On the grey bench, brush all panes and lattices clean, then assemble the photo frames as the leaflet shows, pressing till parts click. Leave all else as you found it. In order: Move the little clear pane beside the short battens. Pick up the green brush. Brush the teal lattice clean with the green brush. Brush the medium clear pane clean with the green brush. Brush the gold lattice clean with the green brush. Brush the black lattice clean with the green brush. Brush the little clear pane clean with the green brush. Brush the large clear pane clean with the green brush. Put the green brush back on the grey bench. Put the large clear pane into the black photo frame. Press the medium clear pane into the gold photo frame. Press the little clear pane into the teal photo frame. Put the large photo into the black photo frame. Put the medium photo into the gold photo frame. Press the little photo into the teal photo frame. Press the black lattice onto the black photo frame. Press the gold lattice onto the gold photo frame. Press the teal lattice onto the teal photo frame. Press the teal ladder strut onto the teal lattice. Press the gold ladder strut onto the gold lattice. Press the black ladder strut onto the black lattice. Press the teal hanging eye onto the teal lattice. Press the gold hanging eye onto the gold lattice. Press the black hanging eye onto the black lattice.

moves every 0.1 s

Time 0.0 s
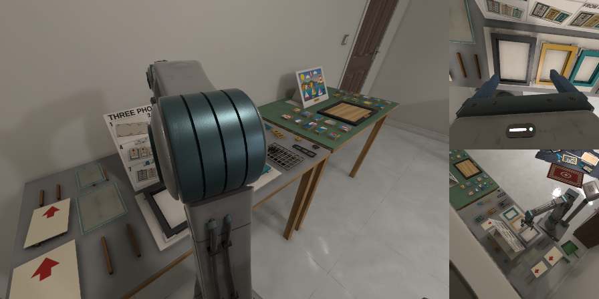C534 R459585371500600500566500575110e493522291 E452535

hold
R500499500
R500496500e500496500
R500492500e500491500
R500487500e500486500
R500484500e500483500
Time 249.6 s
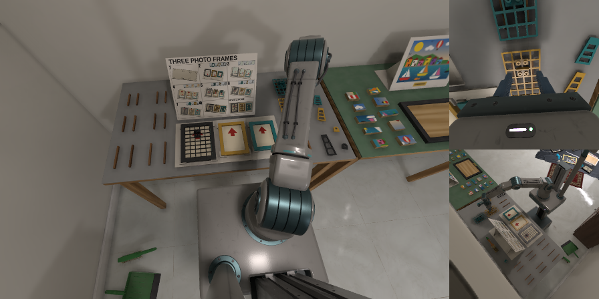C561 R585683430500600500600500508052e551579364 E494562

R499510499
R498520499
R498524499
R498520499
R499515499
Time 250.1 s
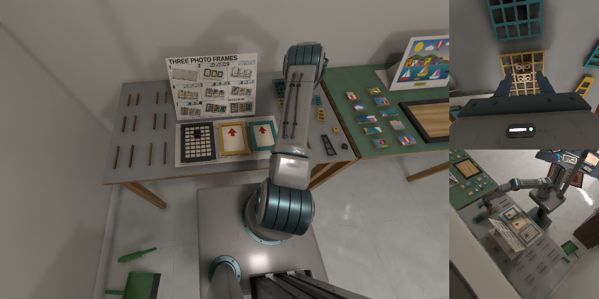C561 R585691430500600500600500509052e551584365 E494562

R500513499
R500508500
hold
hold
R500500500500500501460
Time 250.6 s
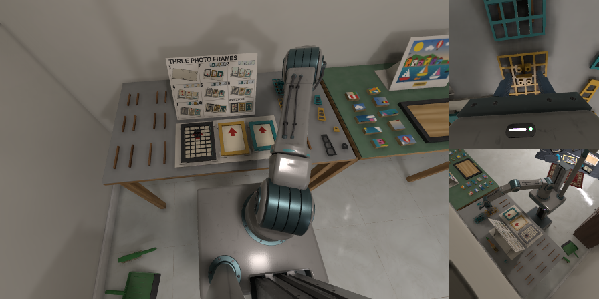C561 R585695430500600500600500508052e552586366 E494562

R500500500500500501460
R501500500500500500460
R500499500500500500490
R500498500500500500490
R500489500500500500490
R500479500
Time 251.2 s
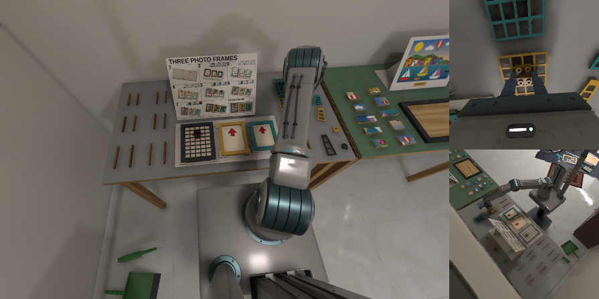C561 R585694430500600500600500509033e552585365 E494562

R500472500
R500474499
R500483500
hold
hold
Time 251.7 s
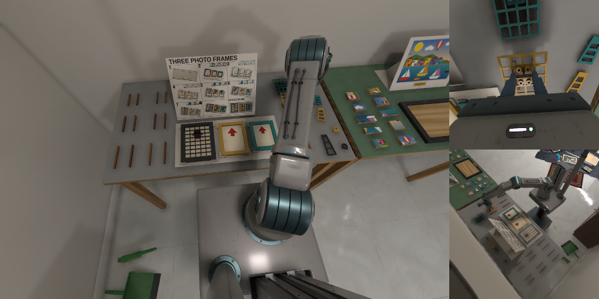C561 R585684430500600500600500509033e551578364 E494562

hold
R489497478e488477494
R477493456e479455486
R466490446
R462493449
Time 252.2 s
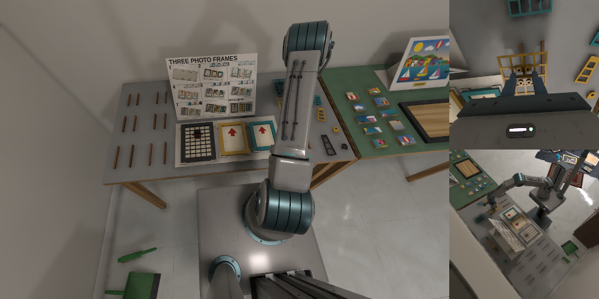C561 R579682419500600500600500509033e545564359 E494562

R457497455
R453497459
R449498464500499500500
R446501468
R444504473
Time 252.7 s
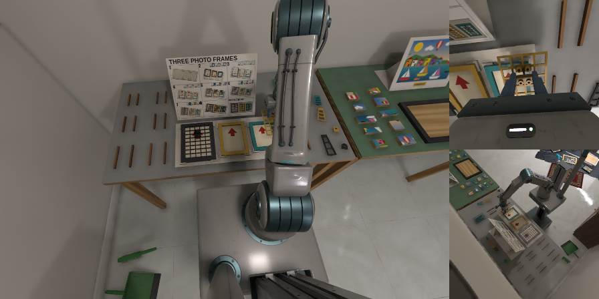C561 R552681395500600501600500509033e532549350 E494562

R442505476
R442507479
R441509481
R442511483
R444512485
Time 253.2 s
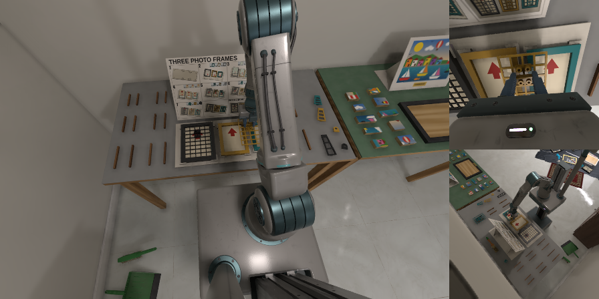C561 R526684385500600500600500509033e514547346 E494562

R450512487
R458510490
R475506494e481505496
Re492502498
hold
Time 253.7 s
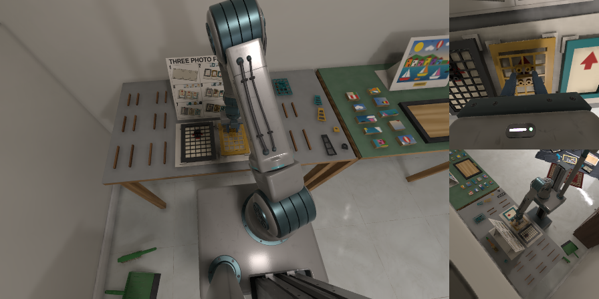C561 R506689380500600500600500509033e502550344 E494562

hold
hold
hold
hold
hold
hold
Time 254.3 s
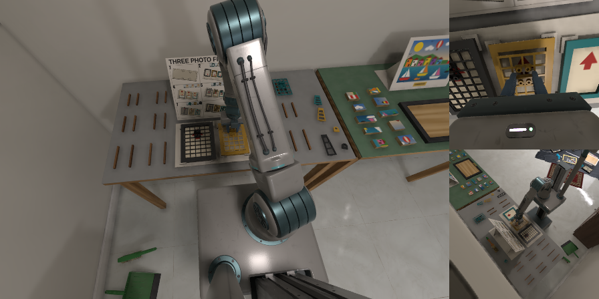C561 R506689380500600500600500509033e502550344 E494562

R499500503502499504500
R498501506504499508500
R499504505
R500507502501500503500
R501506498
